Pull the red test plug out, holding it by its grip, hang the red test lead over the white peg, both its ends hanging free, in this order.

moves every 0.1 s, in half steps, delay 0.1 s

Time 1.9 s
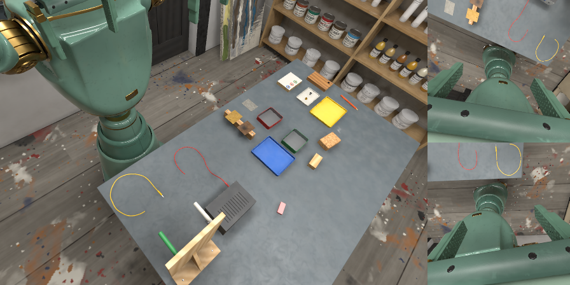C558 R449583348500600500439500420110e396560312 L507581384500600500440500420110e511552453

hold
R504506500
R513516499498500499500
R529530498497502497500
R544544493496504494500 L499498502
R558560492494504493500
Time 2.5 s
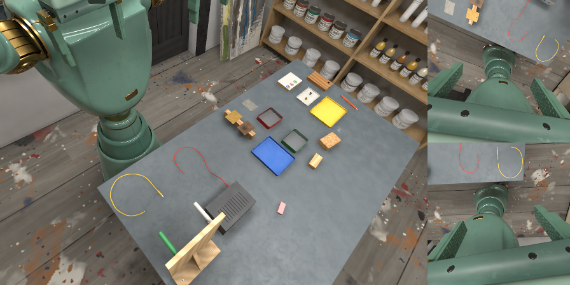C558 R454587347502600499439500421110e398561311 L507581384500600500440500420110e511552452

R567570492494504493494
R574576491492504492500
R575580489492504492490
R574580491493504491500
R572578490493504491489
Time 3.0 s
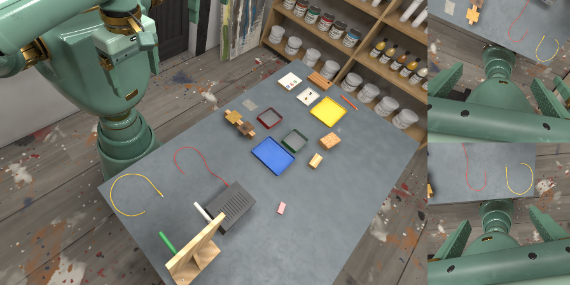C558 R472606345507599493436499423094e411570308 L507581385500600500440500420110e511552453

R573578488493504491500
R573580488493504491490
R573582488493504491500
R571582487493504491490
R571580487493504491500e548554505
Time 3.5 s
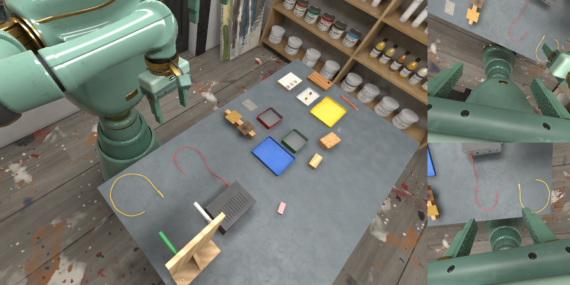C558 R491627342514598487433499426063e424581308 L507581385500600500440500420110e511552453

R571582487493504491490
R569582486491504490500
R570584485491504492490
R567584486492504492500
R566586483493504491493
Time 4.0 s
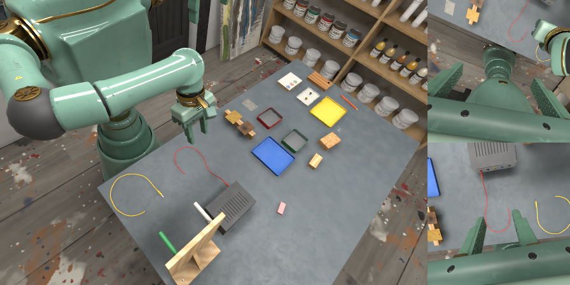C558 R509649339519596479430499429043e436594311 L507581385501600500440500420110e511552453

R564588482491506490500
R563586481491506490500
R558588482492504492500
R554588480496502494500e530570531
R548586479
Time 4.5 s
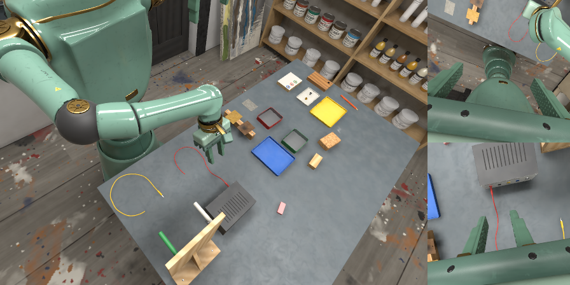C558 R526672334524593473427499432036e446608318 L507581385500600500440500420110e511552453

R539578480
R528562481
R516542487
R508524491
hold
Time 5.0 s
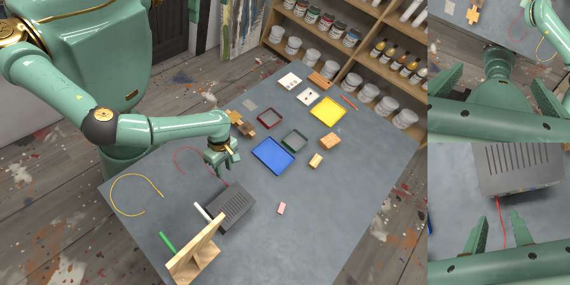C558 R534688331525593473427500432036e452621326 L507581385500600500440500420110e511552453

hold
hold
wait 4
R503508499500500500497
R506518496500500500491
R509536493
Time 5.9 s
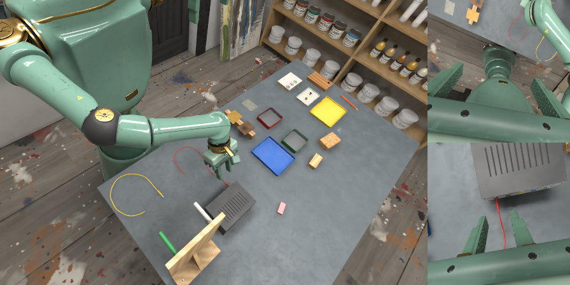C558 R534689330526593473427500432035e452623327 L507581385500600500440500420110e511552453

R514546489500502500495
R515550487
R512546488
R508536491
R508524492
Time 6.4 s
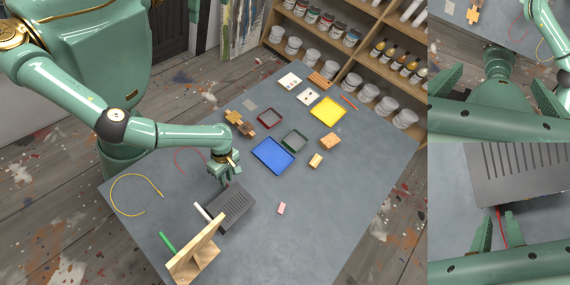C558 R538701327525593473426500432022e455630334 L507581385500600500440500420110e511552453

R503512497
R501504498498500499497
hold
R499498502500500500481
hold
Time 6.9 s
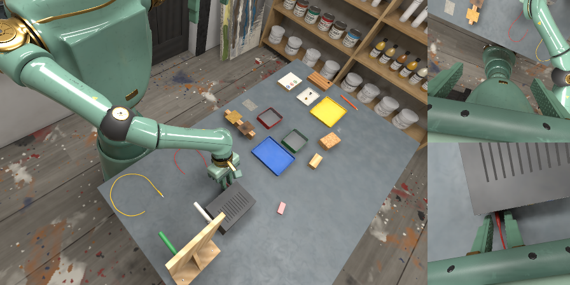C558 R539704326525593472426500432019e455632337 L507581385500600500440500420110e511552453

hold
hold
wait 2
R493500506
R488500512
R483500519
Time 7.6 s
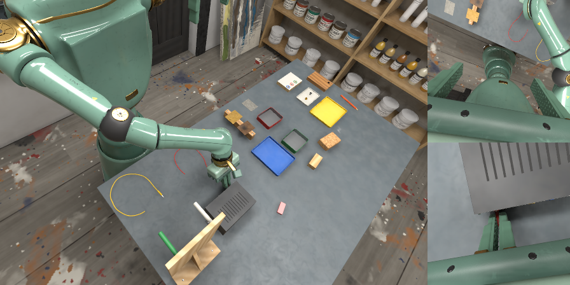C558 R538704326526593472426500432005e455632336 L507581384500600500440500420110e511552453

R480500522
R480508520
R485518515
R491526511
R496526505
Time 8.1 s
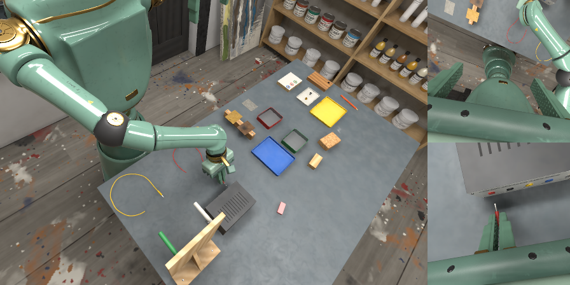C558 R534707331525593472426500432005e453632332 L507581385500600500440500420110e511552453

R497516501
R500504500
hold
hold
R499498502501500498520
hold
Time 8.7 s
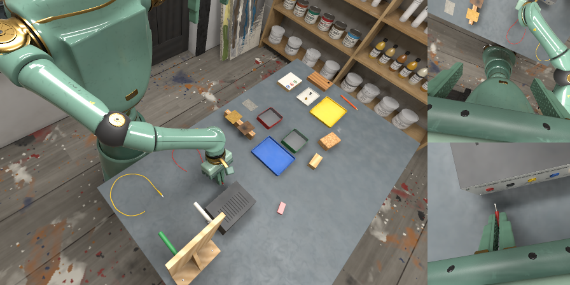C558 R534710331525593472426500432005e453635334 L507581385500600500440500420110e511552453

R498500499
hold
R498498499500500500503
R498486504
R493472510
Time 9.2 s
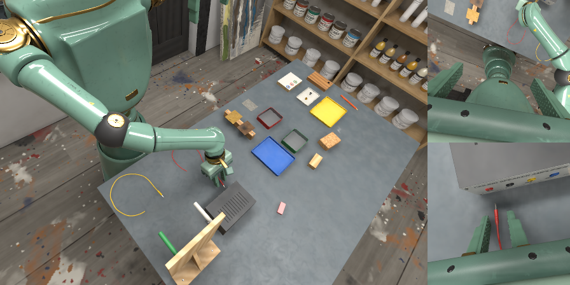C558 R534710331526593473427501432028e452635333 L507581385500600500440500420110e511552453

R481460529507504505500
R466458548512506512500e494478480
R454466571519508517500
R442482588524510519500
R436496597526510520500
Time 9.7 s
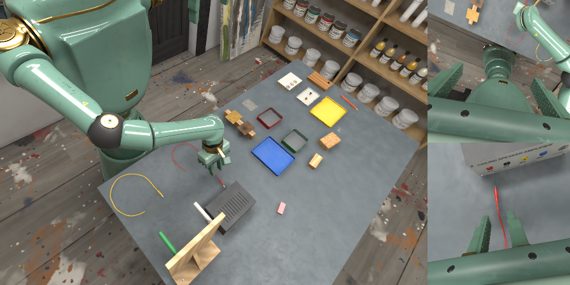C558 R527702340519596479424501435028e451630328 L507581385500600500440500420110e511552453

R435508598526510520500
R442522588524510519500
R454530571520508515500
R469532547513504510500
R482528527
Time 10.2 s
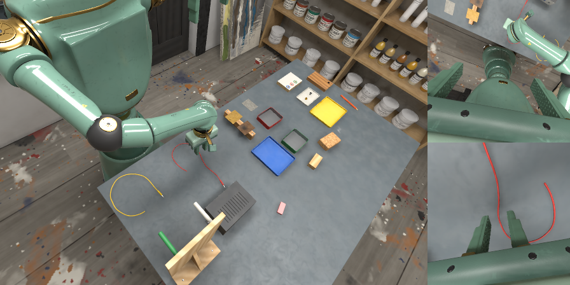C558 R513705362503600498419501442028e450633328 L507581385500600500440500420110e511552453

R493518510
hold
hold
hold
R500500500500498500500
R502504501500496500500
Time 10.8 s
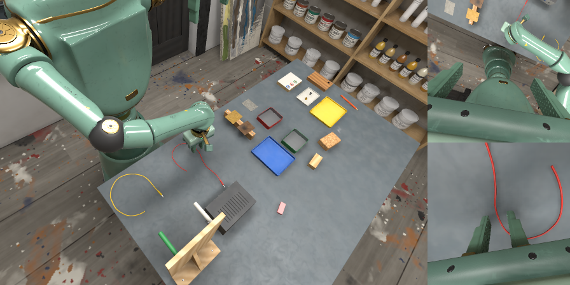C558 R510709366501600501419501442028e450635329 L507581385500600500440500420110e511552453

R501506503499492502495
R501508503497490501500
R502508501498492499495
R500508500
R498506499
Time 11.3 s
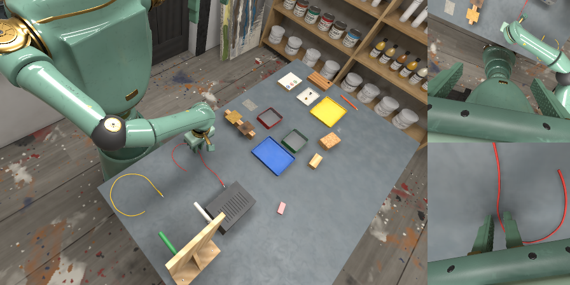C558 R511711366500600500422500437017e451636331 L507581385500600500440500420110e511552453

R500506500
R499504502
R499504502
R500500500
hold
hold
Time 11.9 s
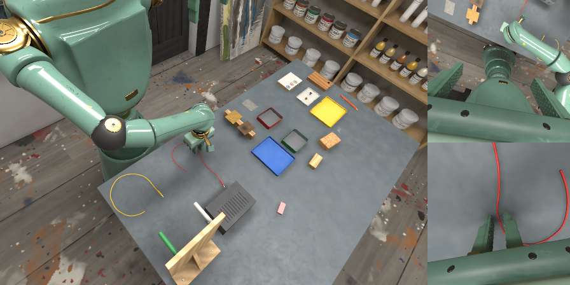C558 R511712366500600500422500437017e451636331 L507581385500600500440500420110e511552453

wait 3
R500500500500500500483
hold
R499498502
hold
hold
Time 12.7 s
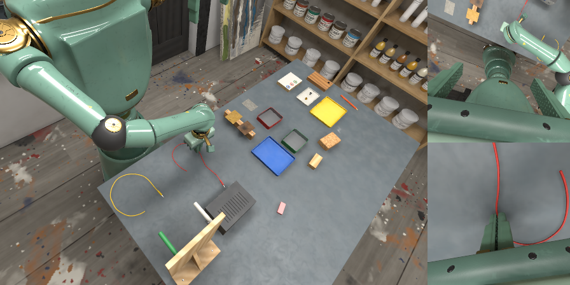C558 R511712366500600500422500437001e451636331 L507581385500600500440500420110e511552453

hold
R498486499
R498468499
R499446497
R497430497500502500500
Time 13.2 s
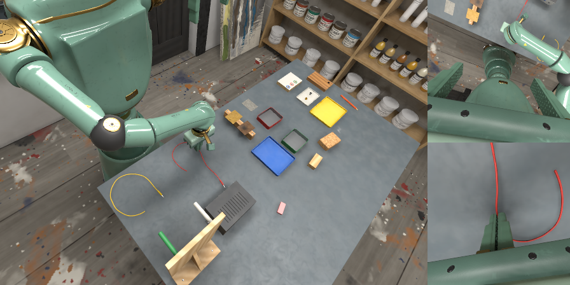C558 R511708366500600500422500437001e451635330 L507581385500600500440500420110e511552453

R496418494500510496500
R495414491500520491500
R495414487499528487500
R493420486500532485500e475470463
R490424483501532483500e472474464
